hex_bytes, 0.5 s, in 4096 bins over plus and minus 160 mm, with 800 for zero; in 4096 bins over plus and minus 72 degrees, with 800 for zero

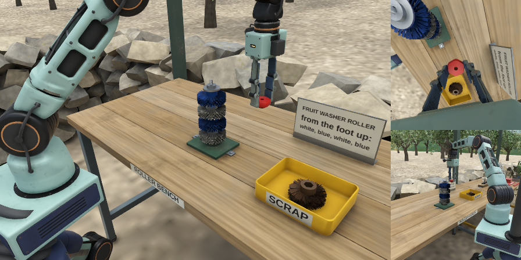R 176 321 771, 0 100 1, 80 0 60, 45. Base. Camera 523, -2 48 88, 100 5 0

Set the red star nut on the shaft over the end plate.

AF56A53F08097FE3CBC08800800800
